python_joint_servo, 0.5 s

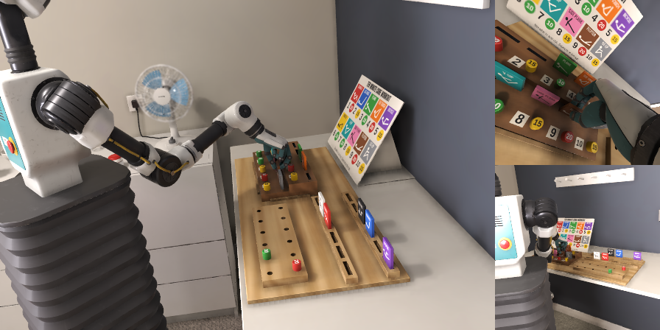R joints 36 -10 68 -35 -79 46, 609 -220 982, -1 0 -100, 73 -68 0, 8, tips 15 36 125, 24 58 126, 6 59 125, -10 43 56, -22 42 51. Torso joints 457. Base. Camera -342 -1178 1574, 60 70 -39, 72 -68 -12
arm.servo_j([0.629, -0.170, 1.195, -0.609, -1.378, 0.796])
arm.gripper.move(0.008)
arm.move_thumb(0.015, 0.036, 0.125)
arm.move_index(0.024, 0.058, 0.126)
arm.move_middle(0.006, 0.059, 0.125)
arm.move_ring(-0.010, 0.043, 0.056)
arm.move_little(-0.022, 0.042, 0.051)
torso.move(0.457)
base.move(0.000, 0.000, 0.000)

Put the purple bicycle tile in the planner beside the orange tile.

arm.servo_j([0.646, -0.113, 1.352, -0.539, -1.515, 0.689])
arm.gripper.move(0.020)
arm.move_thumb(0.015, 0.029, 0.125)
arm.move_index(0.024, 0.065, 0.125)
arm.move_middle(0.006, 0.064, 0.125)
arm.move_ring(-0.010, 0.041, 0.061)
arm.move_little(-0.021, 0.039, 0.055)
